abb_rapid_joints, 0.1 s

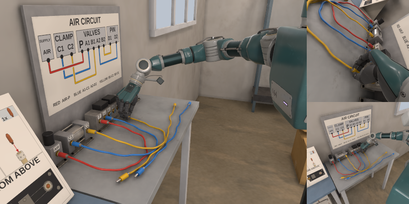R joints 70 64 -83 80 114 -49 -68, 585 -306 19, 16 -5 -99, 40 92 2, 8, tips 15 36 124, 24 59 126, 6 58 125, -10 40 60, -21 40 54. Torso joints 719. Base. Camera 356 611 454, 12 -92 -37, -99 -12 0
MoveAbsJ [70.4,64.0,-83.5,80.0,114.0,-49.2,-68.0], vmax, fine, tool0;
g_MoveTo 7.6;
Set_thumb [14.8,36.0,124.4];
Set_index [24.0,58.9,125.6];
Set_middle [6.1,58.4,125.1];
Set_ring [-9.8,40.0,59.7];
Set_little [-21.0,39.8,54.4];
Set_torso [719.2];
Set_base [0.0,0.0,0.0];

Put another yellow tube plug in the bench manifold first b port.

MoveAbsJ [69.9,63.8,-81.2,80.9,117.1,-50.6,-71.7], vmax, fine, tool0;
g_MoveTo 0.0;
Set_thumb [17.8,57.8,115.7];
Set_index [21.8,48.0,121.6];
Set_middle [5.5,47.4,120.0];
Set_ring [-9.8,40.5,57.9];
Set_little [-20.9,40.0,52.7];
Set_base [-0.1,0.0,0.0];
